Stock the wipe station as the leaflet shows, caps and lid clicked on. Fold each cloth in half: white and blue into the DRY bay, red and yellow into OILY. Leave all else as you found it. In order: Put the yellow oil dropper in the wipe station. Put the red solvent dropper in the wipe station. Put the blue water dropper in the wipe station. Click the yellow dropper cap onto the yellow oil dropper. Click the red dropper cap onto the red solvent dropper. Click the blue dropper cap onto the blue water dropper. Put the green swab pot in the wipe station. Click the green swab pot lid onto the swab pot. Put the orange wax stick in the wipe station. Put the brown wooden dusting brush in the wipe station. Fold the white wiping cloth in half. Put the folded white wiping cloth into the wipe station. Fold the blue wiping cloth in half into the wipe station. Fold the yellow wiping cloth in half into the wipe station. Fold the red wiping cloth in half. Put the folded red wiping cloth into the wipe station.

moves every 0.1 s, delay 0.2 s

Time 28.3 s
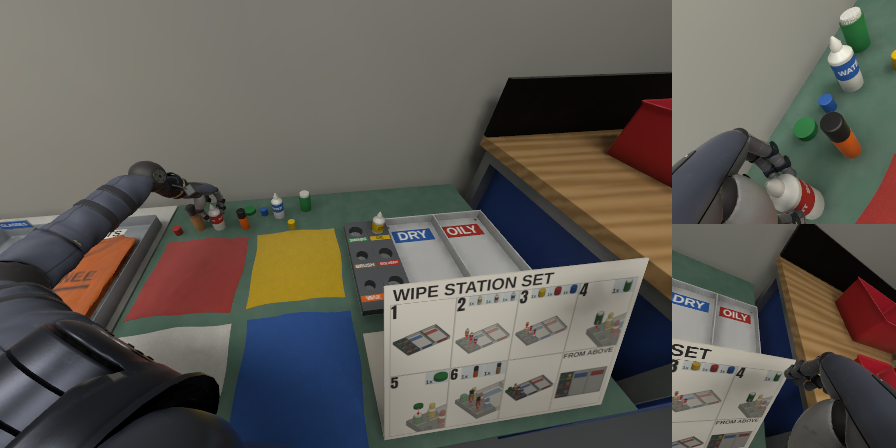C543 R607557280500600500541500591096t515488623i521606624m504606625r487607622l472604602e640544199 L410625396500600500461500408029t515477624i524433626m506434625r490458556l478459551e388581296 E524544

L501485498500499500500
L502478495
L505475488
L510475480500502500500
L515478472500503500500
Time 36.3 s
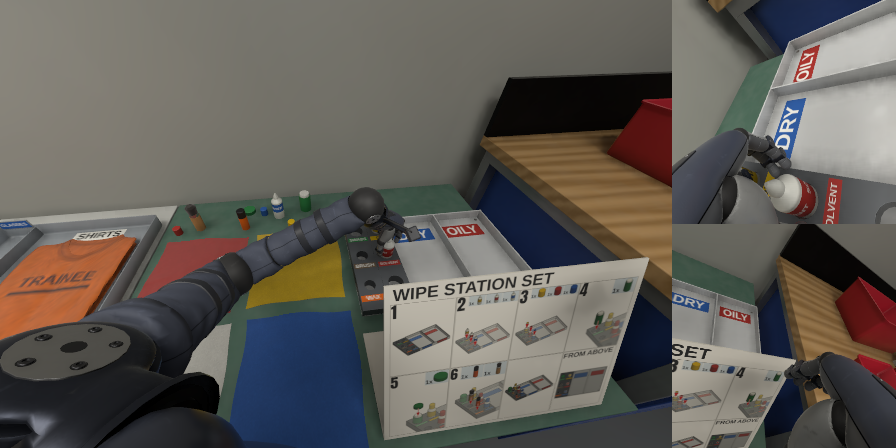C543 R607557280500600500541500591096t515488623i521606624m504606625r487607622l472604602e640544199 L542622362500600500433501426055t515488624i523418626m506419625r490460566l479461560e453604324 E524544

L498467502
L493463504
L481471511500499500500
L468482518500498500500
L461492522500498500500e469492502
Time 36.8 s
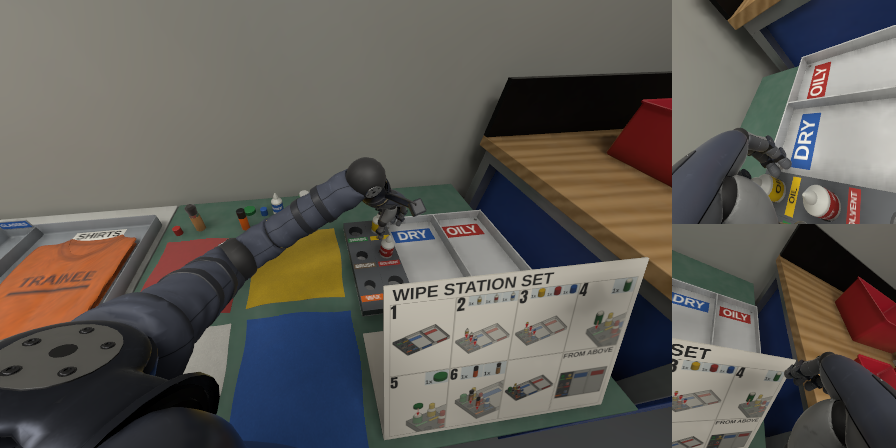C543 R607557280500600500541500591096t515488623i521606624m504606625r487607622l472604602e640544199 L537606365501600501433501426055t515488624i523418626m506419625r490460566l479461560e453597329 E524544

L459498523500497500500
L459500523500497500500
L459500523500498500500
L459500523500498500500
L459500523499497500500
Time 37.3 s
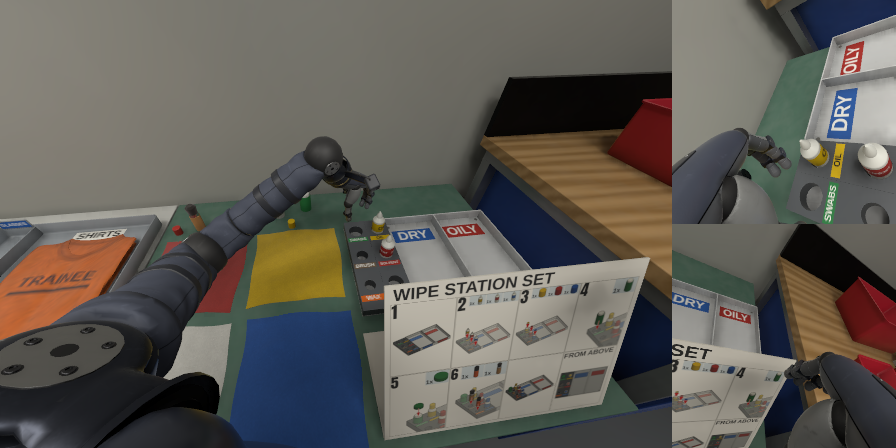C543 R607557280500600500541500591096t515488623i521606624m504606625r487607622l472604602e640544199 L516603377501600501436501423055t515488624i523418626m506419625r490460566l479461560e436593328 E524544

L459500523499497500500
L459500523500497501500
L459500523
L459500522500498500500
L459500522500497500500
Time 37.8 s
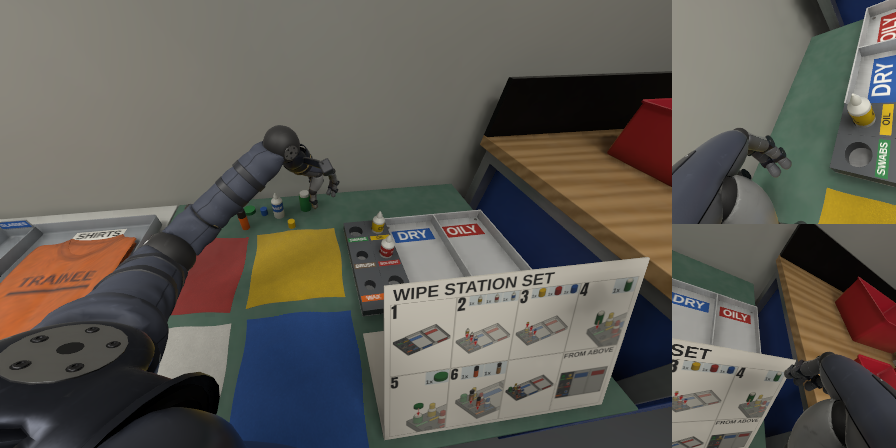C543 R607557280500600500541500591096t515488623i521606624m504606625r487607622l472604602e640544199 L493603390500600500440500420055t515488624i523418626m506419625r490460566l479461560e423590325 E524544

L459500523500497500500
L459500523500497500500
L459500523
L461503522501498500500
L463507521501497501500
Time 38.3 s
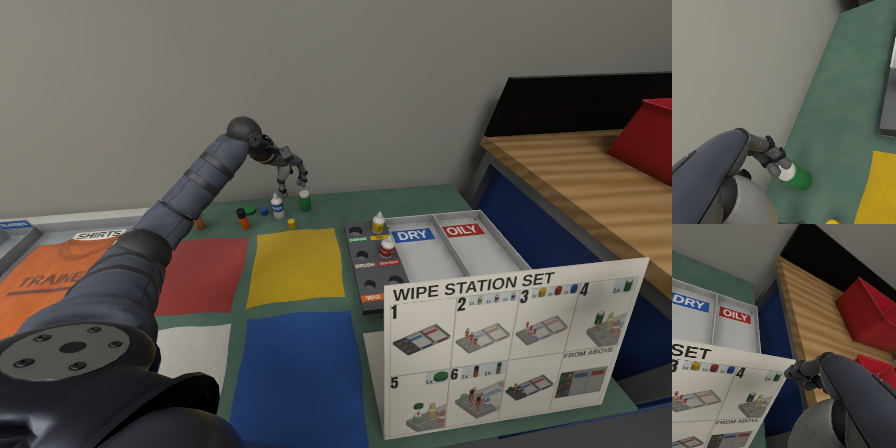C543 R607557280500600500541500591096t515488623i521606624m504606625r487607622l472604602e640544199 L470603403500600500444500417055t515488624i523418626m506419625r490460566l479461560e415586323 E524544

L472518515500498501500
L483527509
L493531504
L498529501
L500525500
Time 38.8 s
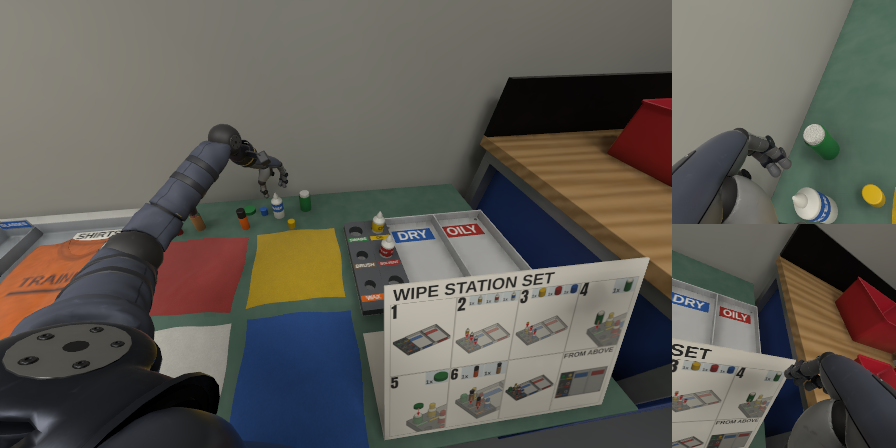C543 R607557280500600500541500591096t515488623i521606624m504606625r487607622l472604602e640544199 L457614410500600500446500416055t515488624i523418626m506419625r490460566l479461560e413587321 E524544

L501521500
L501515500
L500511499
hold
L500501500
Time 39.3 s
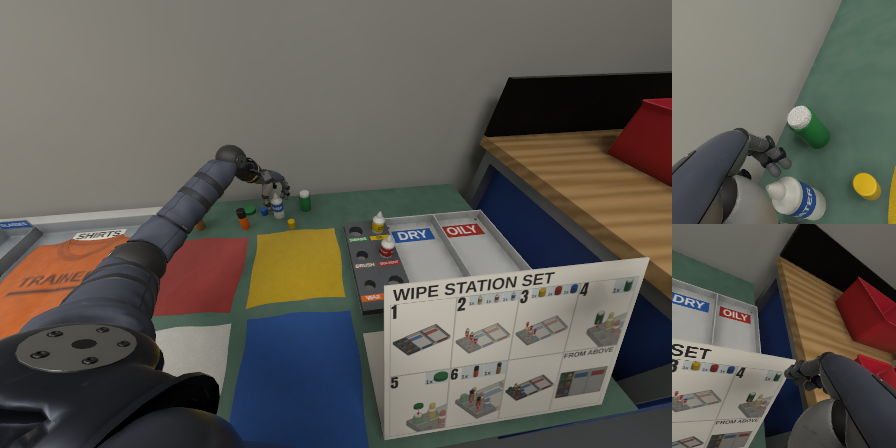C543 R607557280500600500541500591096t515488623i521606624m504606625r487607622l472604602e640544199 L457625410500600500446500416055t515488624i523418626m506419625r490460566l479461560e413591319 E524544

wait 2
Lt500496500i500504500m500504500
Lt500495500i500505500m500505500
Lt500495500m500505500
Lt500496500i500506500m500505500
Lt500496500i500506500m500505500
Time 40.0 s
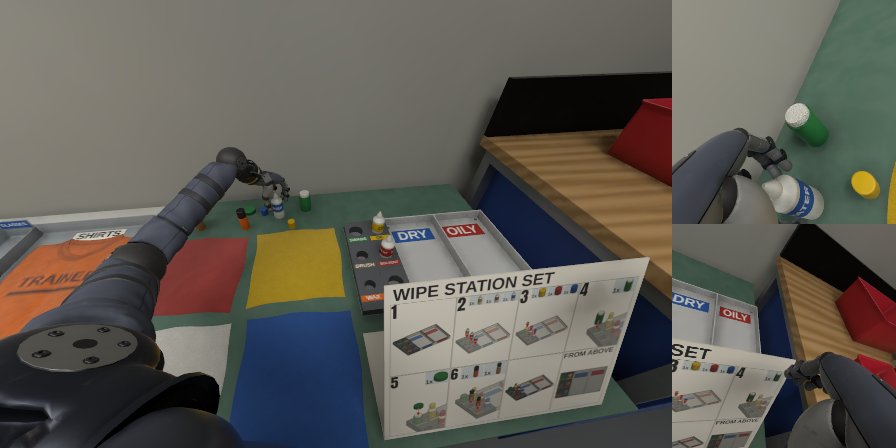C543 R607557280500600500541500591096t515488623i521606624m504606625r487607622l472604602e640544199 L457625410500600500446500416046t515484624i523423626m506424625r490460566l479461560e413591319 E524544

Lt500496500i500506500m500505500
Lt500496500i500506500m500505500
Lt500496500i500506500m500505500
Lt500496500i500507500m500505500
Lt500500499i500507500m500505500
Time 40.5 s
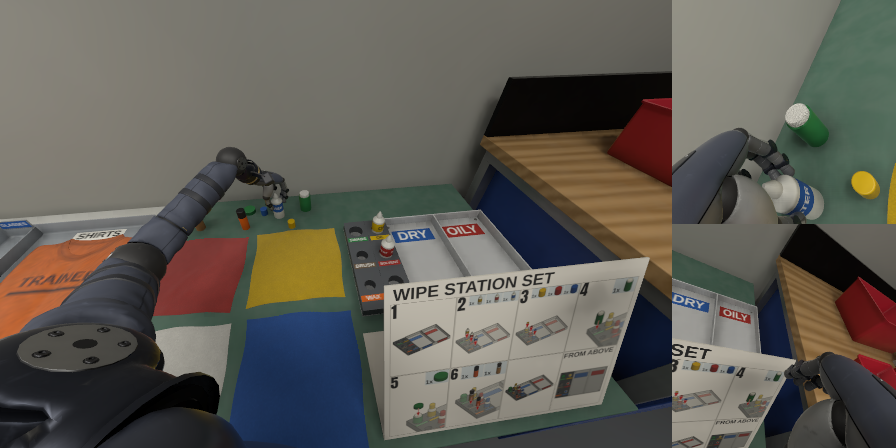C543 R607557280500600500541500591096t515488623i521606624m504606625r487607622l472604602e640544199 L457625410500600500446500416033t515479625i523431626m506431625r490460566l479461560e413591319 E524544

Lt500496499i500503499m500501499
Lt501487497i499506498m500504498r500500498l500500498
Lt502478495i499507497m500506497r500500497
Lt502478495i499509497m500508497l501500497
Lt502479495i499511497r500500497l501500497
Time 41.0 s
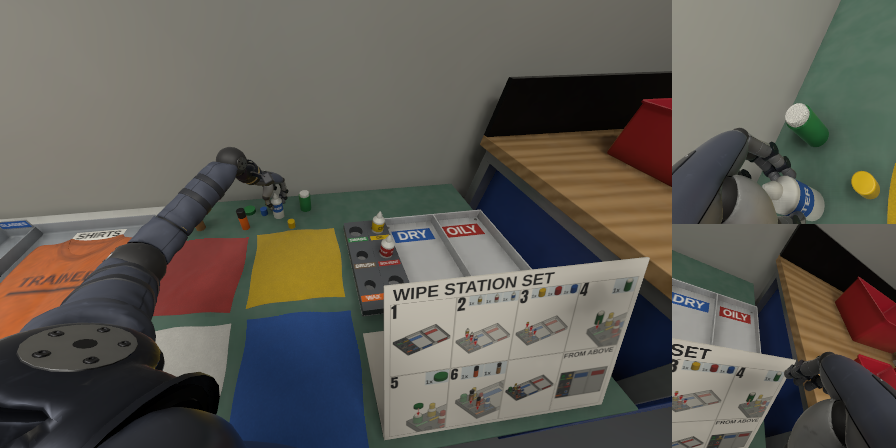C543 R607557280500600500541500591096t515488623i521606624m504606625r487607622l472604602e640544199 L457625410500600500446500416029t515478624i524434626m506433625r490460565l479461558e413591319 E524544

Lm500509497r500500497
Lr500500497l500500498
Lr500500497l500500498
hold
L500499500r500500497l500499498
L500493500
L500486499
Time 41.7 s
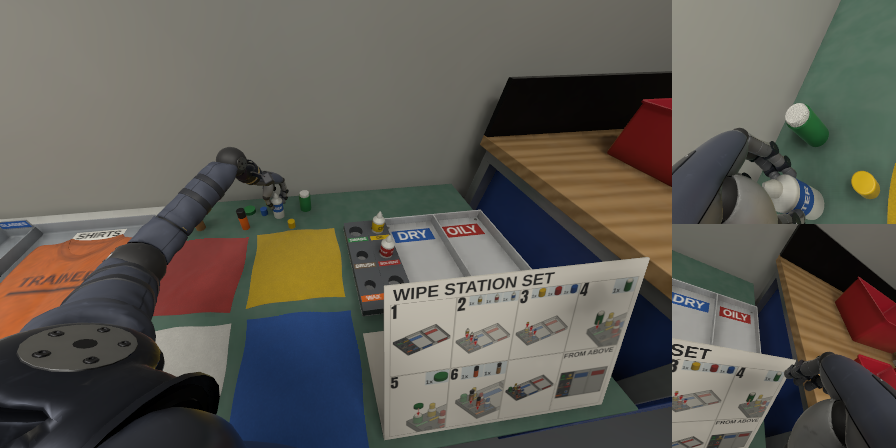C543 R607557280500600500541500591096t515488623i521606624m504606625r487607622l472604602e640544199 L457625410500600500446500416029t515477624i524434626m506433625r491460560l479460554e413591319 E524544

L501479497r499499499l500499498
L504475493
L508476483500505500500
L512479472500509500500r500499499l500499499
L517482465500510500500
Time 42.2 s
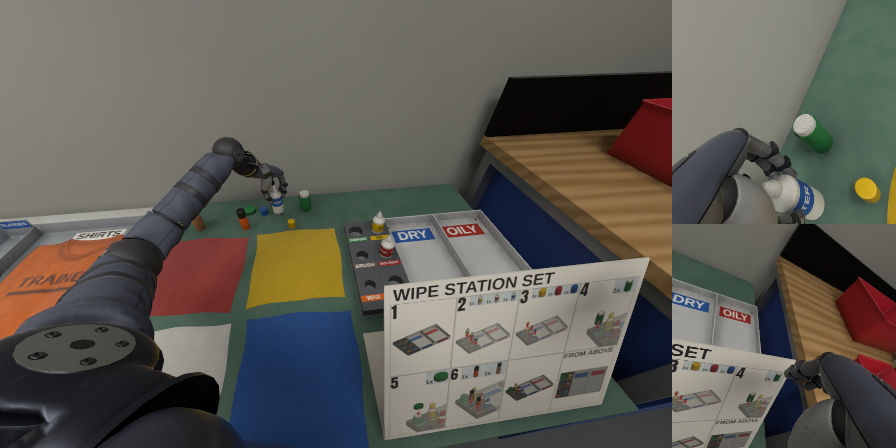C543 R607557280500600500541500591096t515488623i521606624m504606625r487607622l472604602e640544199 L458615408500600500445500416029t515477624i524434626m506433625r490459557l478459551e411588319 E524544

L522485463499510499500
L527491465499512499500r500498499e492497495
L531495468499513500500
L534498469499513500500
L535499469500512500500
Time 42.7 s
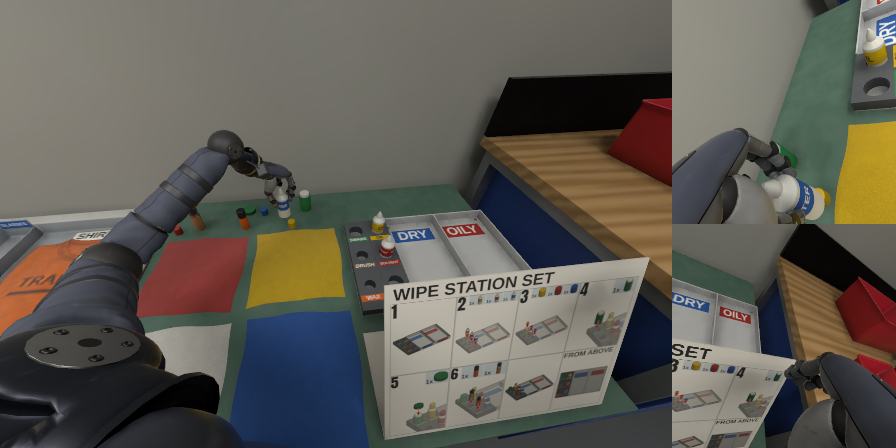C543 R607557280500600500541500591096t515488623i521606624m504606625r487607622l472604602e640544199 L470608389500600501429500429029t515477624i524434626m506433625r490458556l478458551e406586315 E524544

L536500469500512500500
L536500470499512499500
L536499470499512499500
L536500470500512500500
L536500470500511500500
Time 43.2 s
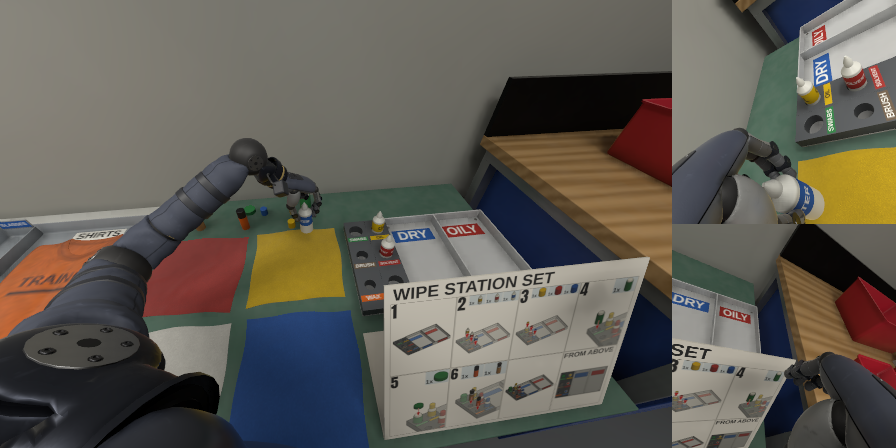C543 R607557280500600500541500591096t515488623i521606624m504606625r487607622l472604602e640544199 L490607372500600500415500447029t515477624i524434626m506433625r490457556l478458551e411590317 E524544

L536499470499511500500
L536499469499512500500
L536499470500512499500t503480495
L535500471500512499500
L536500472500513500500
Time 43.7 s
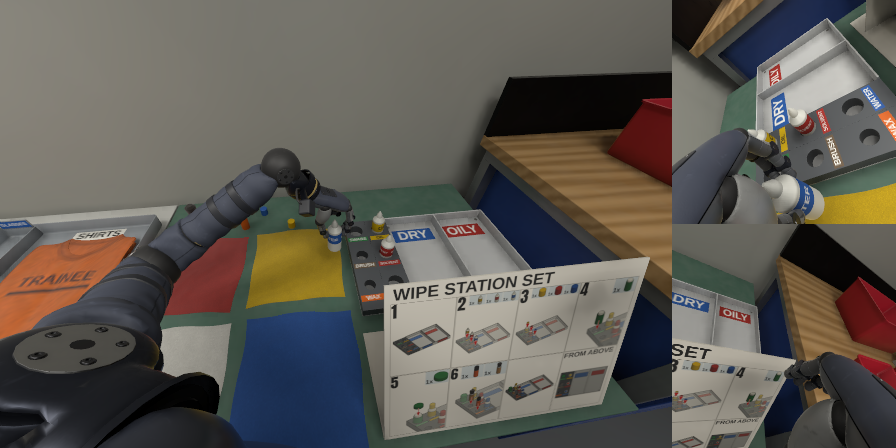C543 R607557280500600500541500591096t515488623i521606624m504606625r487607622l472604602e640544199 L510607355500600500405500468029t515477624i524434626m506433625r490457556l478458551e423595322 E524544

L538501475500509500500
L540501480500504500500
L539501485
L537502488
L532504491
